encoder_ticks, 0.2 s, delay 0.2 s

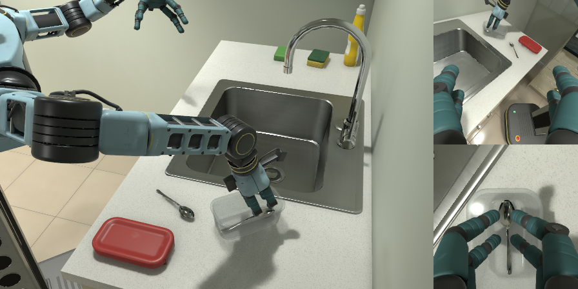R joints -24 114 1 96 -73 47 -74, 493 -488 963, 31 -3 -95, -11 -99 0, 12, tips 19 -15 131, 19 14 131, -19 14 131, -19 -14 131. L joints 70 32 -39 82 -61 90 -125, 497 54 1196, -18 -87 -46, -97 8 24, 112, tips 19 66 131, 19 -66 131, -19 -66 131, -19 66 131. Torso joints 713. Camera 118 -992 1626, 37 69 -62, 88 -47 -1
1780,3350,2058,3141,1213,2584,1202,12,19,-15,131,19,14,131,-19,14,131,-19,-14,131,2842,2414,1604,2979,1350,3068,629,112,19,66,131,19,-66,131,-19,-66,131,-19,66,131,713

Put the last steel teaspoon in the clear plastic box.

1786,3350,2056,3143,1214,2588,1203,13,19,-14,131,19,14,131,-19,14,132,-19,-14,132,2842,2414,1604,2979,1350,3068,629,112,19,66,131,19,-66,131,-19,-66,131,-19,66,131,713
